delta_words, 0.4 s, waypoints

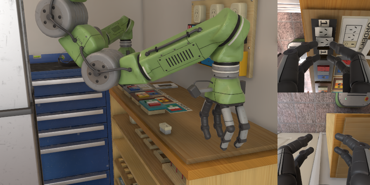R 192 293 685, 0 100 0, -33 0 94, 50, tips 18 -33 146, 18 33 147, -18 34 146, -18 -34 147. L -67 310 1528, 0 100 -1, 96 0 29, 25, tips 18 20 146, 18 -21 146, -18 -15 146, -18 16 146. Base. Camera 391, -1 25 97, 100 2 0

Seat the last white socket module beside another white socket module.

R open 1t500500501i500500500m500500500r500500500 L down 4 near 1 tipaway 0 close 10t500497501i500502501m500500501r500500501 B500500500
